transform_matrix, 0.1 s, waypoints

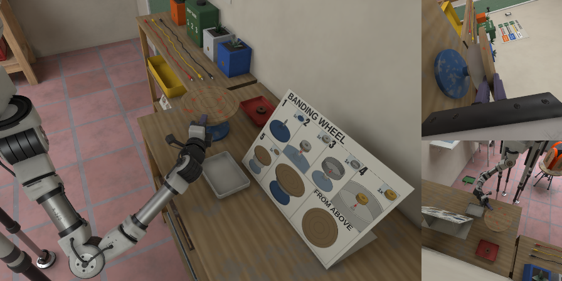R 744 152 123, 30 95 0, 0 0 100, 10. Base. Camera 680 -591 766, 8 70 -71, 99 -12 0
matrix: -0.952 0.000 0.305 0.744 0.305 -0.001 0.952 0.152 0.000 1.000 0.001 0.123; gripper: 0.010
base: 0.000 0.000 0.000

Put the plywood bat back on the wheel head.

matrix: -0.952 -0.006 0.305 0.743 0.305 -0.019 0.952 0.151 0.000 1.000 0.020 0.124; gripper: 0.028
